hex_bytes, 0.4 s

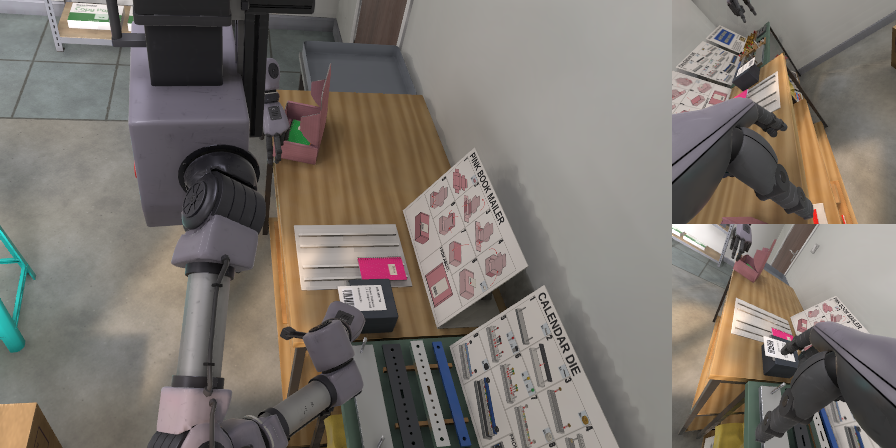R 138 1038 632, 5 99 13, 34 -14 93, 65, tips 15 -8 124, 25 100 126, 5 43 74, -11 40 66, -27 38 59. L -48 1127 1311, 0 100 1, -40 -1 92, 95, tips 15 8 124, 25 -100 126, 5 -102 126, -11 -40 66, -27 -38 60. Base. Camera 2039, 10 73 67, 99 -14 0

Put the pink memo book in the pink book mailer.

800800800800800800544800800800800800800800800800800800800800800800A1C2DC7F381D804A3303D800800800800800800800800800800800800800800800800800800
